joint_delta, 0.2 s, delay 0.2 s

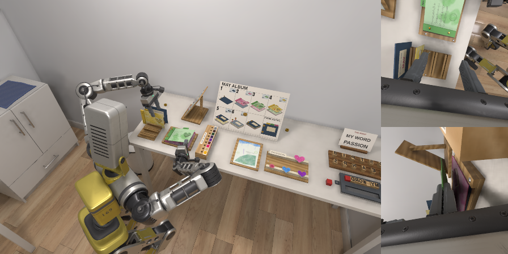R joints 109 18 -134 119 -22 -59 -145, 488 48 55, 76 64 -11, 3 -20 -98, 1. L joints -21 137 38 96 -39 81 -30, 420 235 217, 11 -21 -97, -88 -48 0, 60. Torso joints 233. Base. Camera -74 -665 1079, 46 54 -70, 75 -66 -2

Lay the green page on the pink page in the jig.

R502498500501504500498522 L508461492507492489484466 B500500500
